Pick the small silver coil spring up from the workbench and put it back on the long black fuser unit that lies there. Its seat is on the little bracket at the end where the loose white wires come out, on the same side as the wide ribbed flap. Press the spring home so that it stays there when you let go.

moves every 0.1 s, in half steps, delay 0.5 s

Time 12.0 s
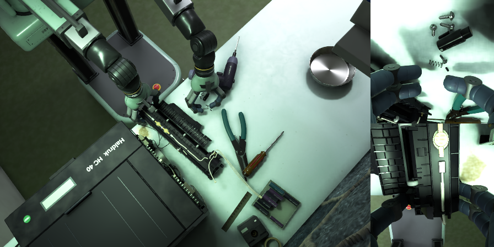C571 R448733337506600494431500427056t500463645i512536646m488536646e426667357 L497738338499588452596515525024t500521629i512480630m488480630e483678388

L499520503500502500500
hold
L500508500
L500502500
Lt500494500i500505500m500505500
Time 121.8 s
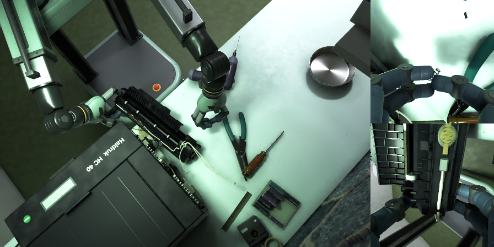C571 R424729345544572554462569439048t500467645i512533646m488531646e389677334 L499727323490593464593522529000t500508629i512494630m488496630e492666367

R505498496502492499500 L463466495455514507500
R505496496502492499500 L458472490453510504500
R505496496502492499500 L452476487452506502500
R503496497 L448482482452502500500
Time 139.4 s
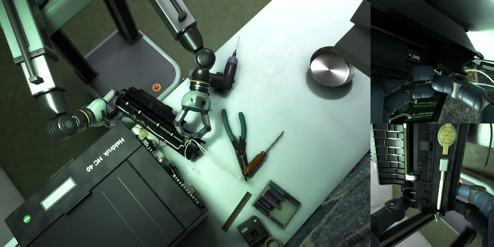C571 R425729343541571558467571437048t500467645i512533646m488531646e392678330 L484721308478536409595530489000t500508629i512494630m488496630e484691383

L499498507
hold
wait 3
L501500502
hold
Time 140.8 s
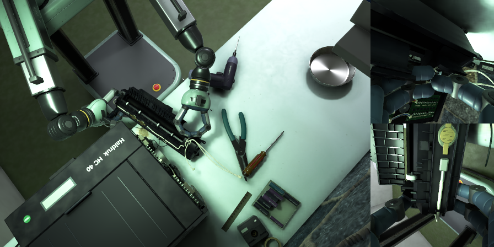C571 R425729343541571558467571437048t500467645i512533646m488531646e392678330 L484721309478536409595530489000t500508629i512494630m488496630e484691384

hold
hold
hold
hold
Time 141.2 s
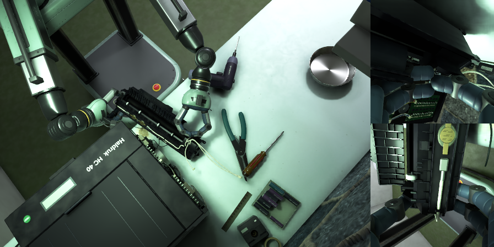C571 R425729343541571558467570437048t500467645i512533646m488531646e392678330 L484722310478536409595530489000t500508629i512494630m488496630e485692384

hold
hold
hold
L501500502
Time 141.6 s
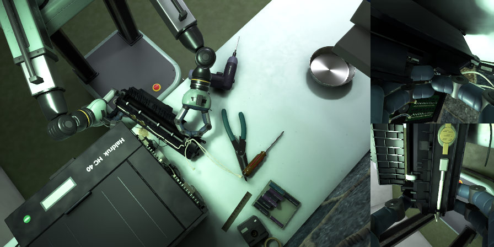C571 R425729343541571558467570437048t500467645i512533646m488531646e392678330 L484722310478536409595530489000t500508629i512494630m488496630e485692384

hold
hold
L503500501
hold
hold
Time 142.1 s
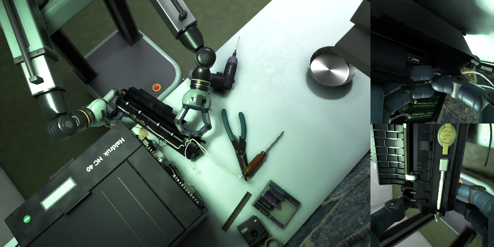C571 R425729343541571558467570437048t500467645i512533646m488531646e392678330 L484722310478536409595530489000t500508629i512494630m488496630e485692384

L501498502
hold
L501498502
L501498502
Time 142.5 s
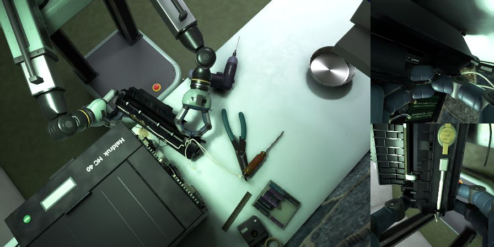C571 R425729343541571558467570437048t500467645i512533646m488531646e392678330 L485722310478536409595530489000t500508629i512494630m488496630e485692384

hold
hold
hold
L500498500
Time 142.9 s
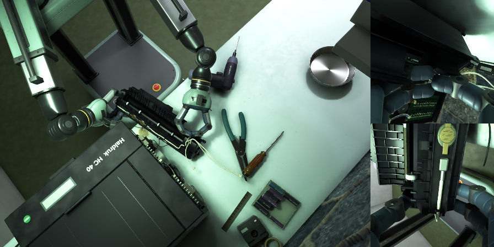C571 R425729343541571558467570437048t500467645i512533646m488531646e392678330 L485722310478536409595530489000t500508629i512494630m488496630e485692385

hold
Li500501500
Lt500499500
Lt500501500i500499500m500499500
Lt500504500i500497500m500496500
Lt500506500i500494500m500494500
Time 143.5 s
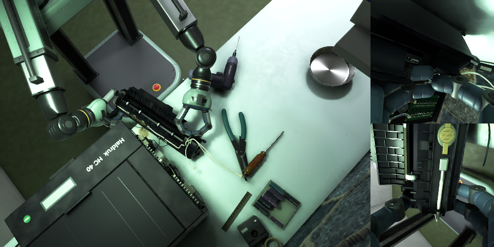C571 R425729343541571558467570437048t500467645i512533646m488531646e392678330 L485722310478536409595530489000t500508629i512494630m488496630e485692385

Lt500508500i500492500m500492500
Lt500504500i500494500
Li500497500
hold
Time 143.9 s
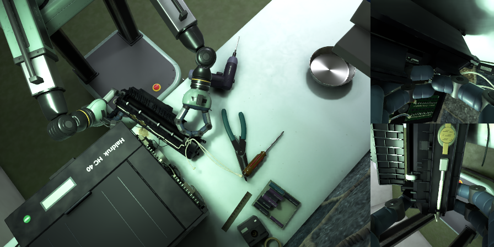C571 R425729343541571558467570437048t500467645i512533646m488531646e392678330 L485722310478536409595530489000t500508629i512493631m488495630e485692385

Lm500499500
L501496502
L501492506
L501486513
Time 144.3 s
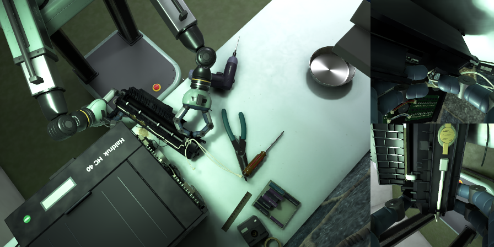C571 R425729343541571558467570437048t500467645i512533646m488531646e392678330 L485722310478536409595530489011t500515629i512486631m488488630e485692385

L501482517
L501478522
L501478522
L502480519
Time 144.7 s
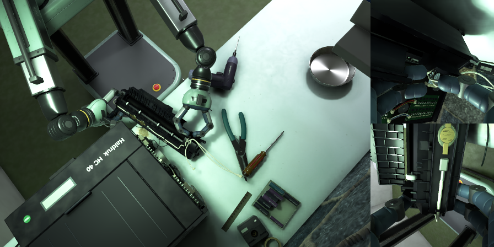C571 R425729343541571558467570437048t500467645i512533646m488531646e392678330 L485722310478536409595530489012t500515629i512486631m488487630e485692385

L502486514
hold
hold
hold
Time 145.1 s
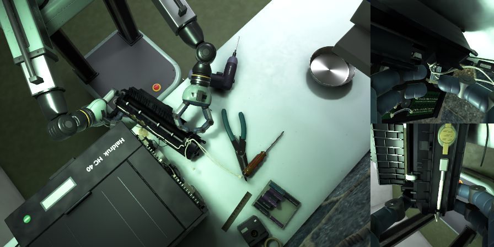C571 R425729343541571558467571437048t500467645i512533646m488531646e392678330 L485719313478536409595530489012t500515629i512486631m488487630e485689388

hold
R503498501499500503500 L502498504501500497500t500512502i500488500m500488501
R503496503495500504500 L503496507502500495500
R509496505487500510500 L506494513505500491500t500511501m500489500
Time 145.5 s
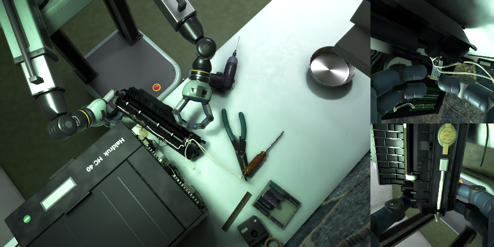C571 R425729343541571558467571437048t500467645i512533646m488531646e392678330 L485718315478536409595530489012t500515629i512486631m488487630e485687389

R511496506481500515500 L509492516506500489500
R515496509476500520500 L511490519507502486500t500502499
R518496510472500521500 L512490521508502483500
R518496510471500522500 L510490522510502482500t500500499
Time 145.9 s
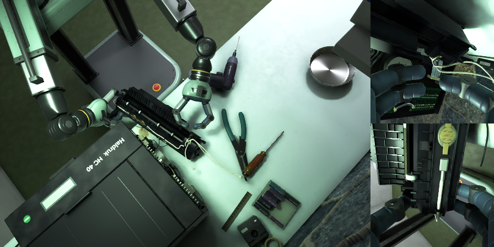C571 R425729343540571558467570437048t500467645i512533646m488531646e392678330 L485717315478536409595530489021t500520630i512482631m488482631e485687389

R517496508471500522500 L510490522510502482500
R516496506471500522500 L510490522510502482500
R515498504470500520500i500472491m500477494 L511490524510502482500
R513498505470498520500 L511492524510502482500
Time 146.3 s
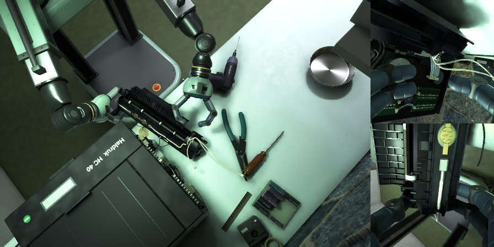C571 R427729344534580549462560430048t500467645i512533646m488531646e395674335 L487717318480540411597524489036t500527630i512474631m488474630e484685391

R512500503470498520500 L509494525509502481500
R512502501471496522500 L508496523510500478500
R511502500471496522500 L506496524510500478500
R508502499470496520500 L505496522511500475500
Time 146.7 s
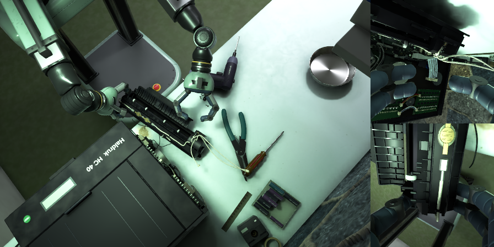C571 R429730345524591535456542421048t500467645i512533646m488531646e401669344 L488715321483547413598515489036t500527629i512474631m488474630e484680393

R505502498472496520500 L505498522511502475500
R499500492478494514500 L503502521511502475500
R492500486485492511500 L502506519511502475500
R485498482492488506500 L500510515510500478500
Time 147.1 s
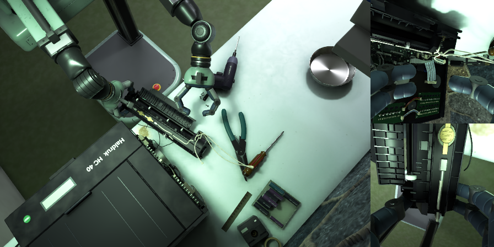C571 R431731345512598518454522414048t500467645i512533646m488530646e407666352 L490715325488553416599504489036t500527629i512474631m488474630e483677395

R482498484497486503500 L498512510509500481500
R485498487498486501500 L497518503506500484500
R490496493500488500500 L492522497
L492526493502500495500
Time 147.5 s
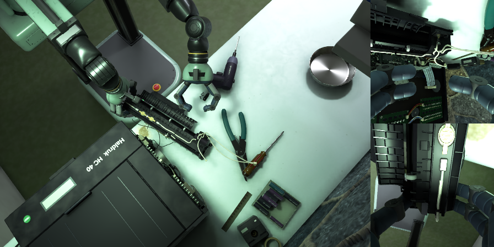C571 R431731344502600503455504411048t500467645i512533646m488530646e413665360 L491715329495559419599492488036t500527629i512474631m488474630e480674397

R498496501 L491528489
L491526489
L491522489
R501496502 L492516493
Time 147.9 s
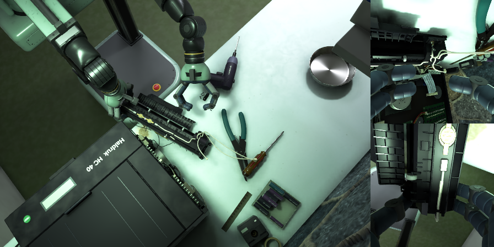C571 R429732341500600501461501408048t500467645i512533646m488530646e412665359 L491718330501562422597482487036t500527629i512474631m488474630e476673398

hold
L499502498
hold
hold
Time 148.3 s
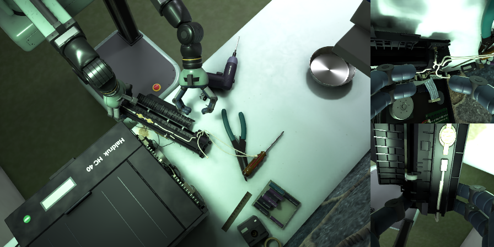C571 R428732341500600501463501407048t500467645i512533646m488530646e412665359 L489723328502563422597480487036t500527629i512474631m488474630e474677395

hold
hold
hold
L505500496
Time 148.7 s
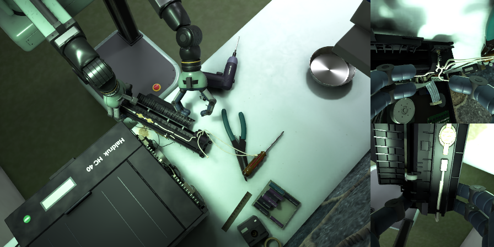C571 R428732341500600501463501407048t500467645i512533646m488530646e412665359 L489724327502563422597480487036t500527629i512474631m488474630e474678395

L510500489500502500500
L518504477
L525506469500504500500
L529506463500504500500
L529506463500504500500
L525506469500504500500
L520504476
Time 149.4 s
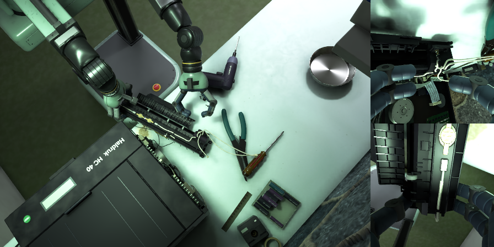C571 R428732341500600501463501407048t500467645i512533646m488530646e412665359 L489724326502563422597480487036t500527629i512474631m488474630e475678394

L513502485
hold
hold
hold
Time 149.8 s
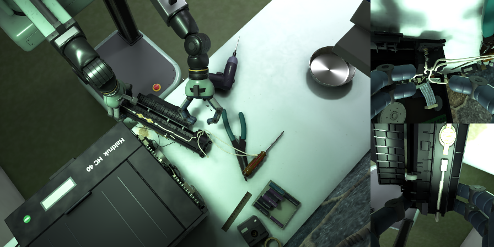C571 R428732341500600501463501407048t500467645i512533646m488530646e412665359 L494725320500563422597480484036t500527629i512474631m488474630e479680389

hold
L504500494
L507500486
L509502481
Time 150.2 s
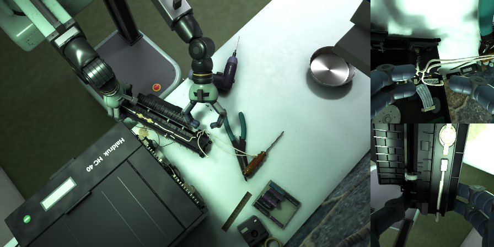C571 R428732341500600501463501407048t500467645i512533646m488530646e412665359 L496726318500563422597480484036t500527629i512474631m488474630e483681385

L508504479
L508506483
L506508489
L504508494
L502510499
L500510500
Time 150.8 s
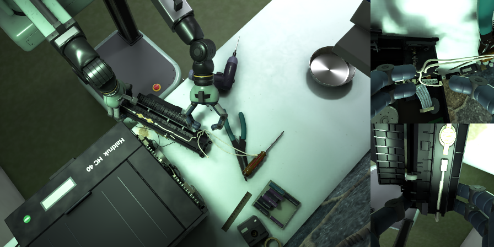C571 R428732341500600501463501407048t500467645i512533646m488530646e412665359 L497726316500563422597480484036t500527629i512474631m488474630e483681384

L501510502
L501510502
L501510502
L501510502
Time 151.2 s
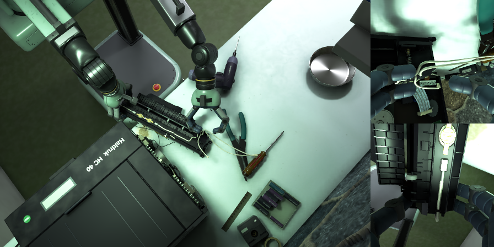C571 R428732341500600501463501407048t500467645i512533646m488530646e412665359 L498728314500563422597480484036t500527629i512474631m488474630e485682381

L501510502
hold
hold
R502496499501498502500 Li500498502m500499501
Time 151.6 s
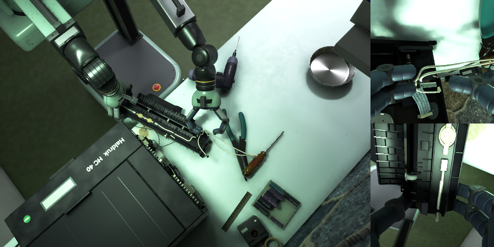C571 R428732341500600501463501407048t500467645i512533646m488530646e412665359 L498730314500563422597481484036t500527629i512474630m488474630e485684381

Li500497503
hold
hold
Li500497503
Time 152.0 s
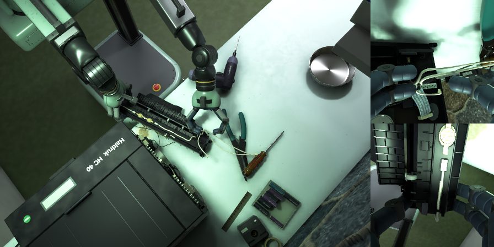C571 R428732341500600501463501407048t500467645i512533646m488530646e412665359 L498730314499563422597481484035t500527629i512475629m488475630e485684381

Li500496503
hold
Li500496503
Li500496504
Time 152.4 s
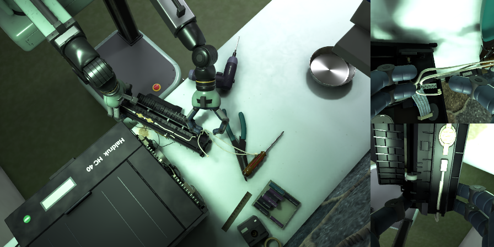C571 R428732341500600501464501407048t500467645i512533646m488530646e412666359 L498730314499563422597481484035t500527629i512475629m488474630e485684381

Li500495504
hold
hold
hold
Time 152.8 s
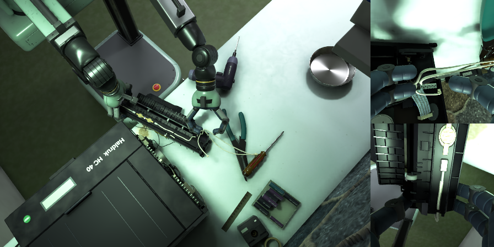C571 R428732341500600501463501407048t500467645i512533646m488530646e412666359 L498730314499563423597481484036t500527629i512475630m488474631e485684381

Li500495503
Li500494503
hold
hold
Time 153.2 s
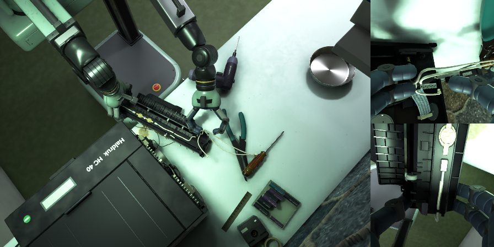C571 R428732341500600501463500407048t500467645i512533646m488530646e412666359 L498730314499563423597481484036t500527629i512475630m488474631e485684381

hold
hold
hold
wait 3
Li500494503m500501499
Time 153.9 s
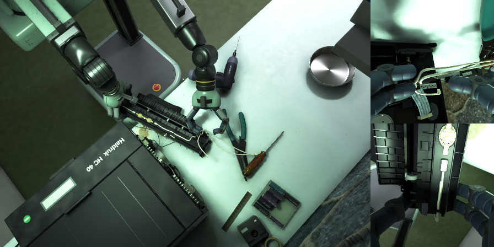C571 R428732341500600501463500407048t500467645i512533646m488530646e412665359 L498730314499563423597481484036t500527629i512474630m488473631e485684381

Li500494504
hold
Li500493504
hold
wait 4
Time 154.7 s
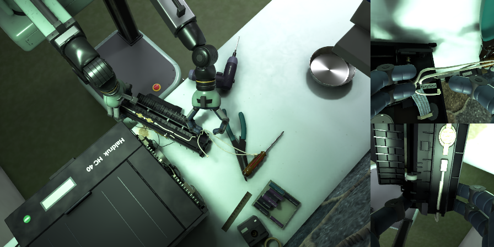C571 R428732341500600501463500407048t500467645i512533646m488530646e412665359 L498730314499563423597481484036t500527629i512474630m488474631e485684381

hold
hold
hold
hold
hold
Li500492504m500502500
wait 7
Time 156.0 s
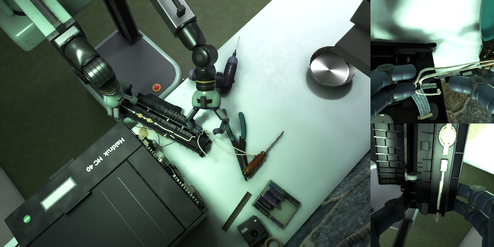C571 R428732341500600501463500407048t500467645i512533646m488530646e412665359 L498730314499563423597481484036t500527629i512474631m488474631e485684381

Lm500502499
hold
Li500492503
hold
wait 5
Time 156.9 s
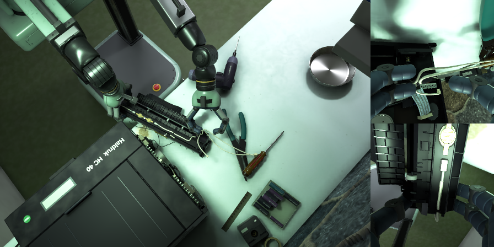C571 R428732341500600501463500407048t500467645i512533646m488530646e412665359 L498730314499563423597481484036t500527629i512474631m488474631e485684381

Lm500501499
hold
Li500492504
Lm500501500
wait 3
Li500493504
hold
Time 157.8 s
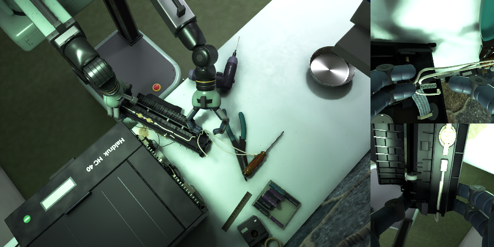C571 R428732341500600501463500407048t500467645i512533646m488530646e412665359 L498730314499563423597481484036t500527629i512474630m488474630e485684381

hold
Lm500501500
hold
hold
hold
L502510499
L502512499
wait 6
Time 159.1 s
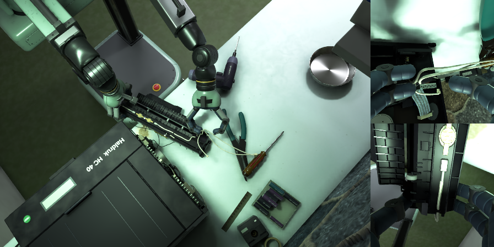C571 R428732341500600500463500407048t500467645i512533646m488530646e412665359 L498730314499563423597481484036t500527629i512474631m488474630e485684381

Lm500501500
hold
hold
hold
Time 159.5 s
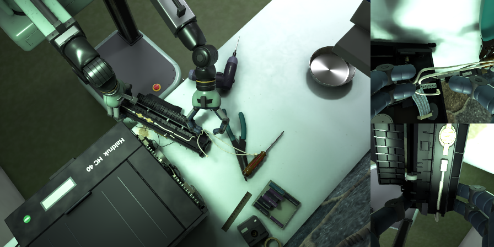C571 R428732341500600500463500407048t500467645i512533646m488530646e412666359 L498730314499563423597481484036t500527629i512474631m488474631e485684381

Li500494503
hold
hold
Li500494504
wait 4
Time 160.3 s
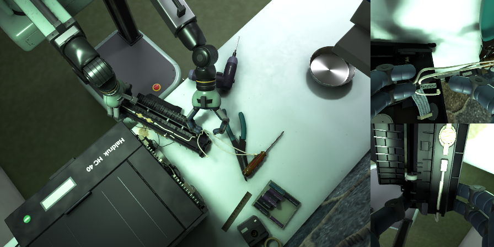C571 R428732341500600500463500407048t500467645i512533646m488530646e412665359 L498730314499563423597481484036t500527629i512474630m488474631e485684381

hold
hold
hold
hold
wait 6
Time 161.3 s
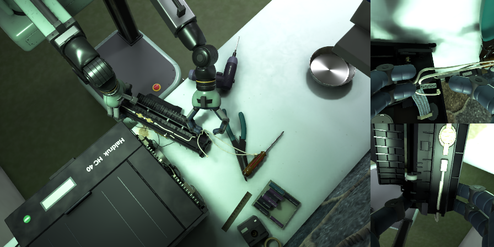C571 R428732341500600500463500407048t500467645i512533646m488530646e412665359 L498730314499563423597481484036t500527629i512474630m488474631e485684381

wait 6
Li500493504
hold
L500506500
L500500500
L500492500
L501486502
L496482506
L491480515i500496502m500500501
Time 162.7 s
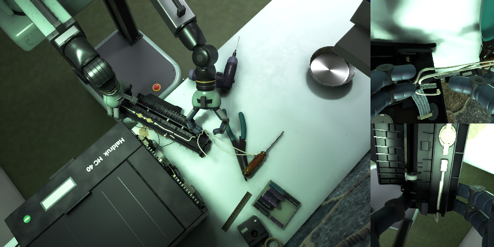C571 R428732341500600500463500407048t500467645i512533646m488530646e412665359 L498730314499563423597481484036t500527629i512474630m488474631e485684381

L487484519i500496501m500499500
L488486521i500499500
Li500503497
Li500505497
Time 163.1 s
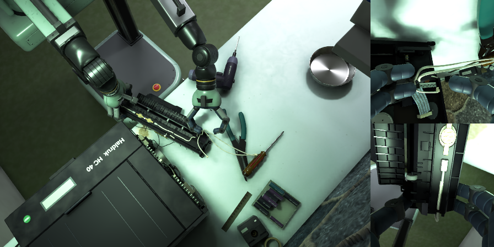C571 R428732341500600501463501407048t500467645i512533646m488530646e412665359 L498728314500563423597481484037t500527629i512472633m488475631e485683382

hold
hold
L501490508i500502499
L503480516
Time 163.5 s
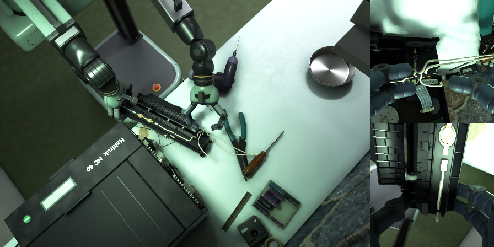C571 R428732341500600501463501407048t500467645i512533646m488530646e412665359 L496726317500563422597480484039t500527629i512469634m488474631e483681384

L505462531
R503496501 L506446543
R511496504500502500500 L509432558
R520496506500508500500 L510426570
R539496509500516500500 L510424581
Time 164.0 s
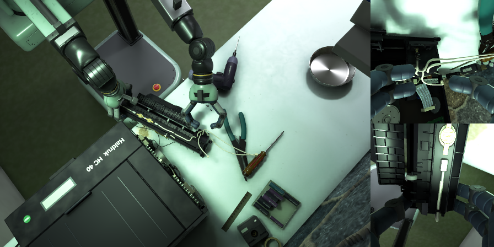C571 R428732341500600501463501407048t500467645i512533646m488530646e412665359 L496726318500563422597480484037t500527629i512473631m488474631e483680385

R555496510498522501500 L511424587
R567496511498526501500 L509424588
R572496513498530501500 L509426588
R570496514498530501500 L508430586
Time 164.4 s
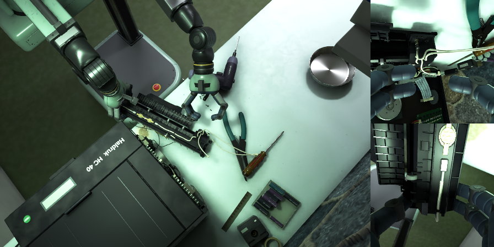C571 R429732341500600501463501407048t500467645i512533646m488530646e412665359 L497719324500563422597480484036t500527629i512474630m488474631e483674391

R569496512500530500500 L507436578
R567496511500530500500 L506448561
R567496511500530500500 L505462544
R564496510500530500500
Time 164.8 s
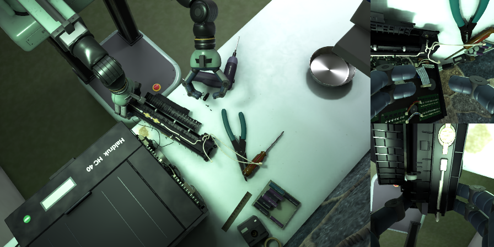C571 R437732343500600501452501412048t500467645i512533646m488530646e421666360 L499705339500563422597480484036t500527629i512474630m488474631e482662407

R562496511500528500500 L501490513
R552496509500524500500
R541496508500518500500
R524496504501512502500
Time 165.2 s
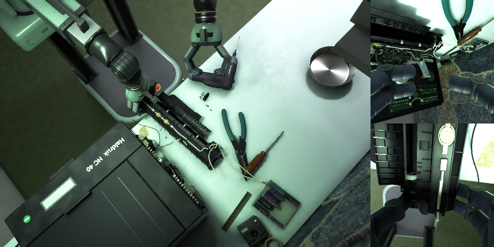C571 R447732345500600501440501420048t500467645i512533646m488530646e428666360 L500696350500563422597480484036t500527629i512474630m488474631e482656415

hold
R504496500
hold
hold
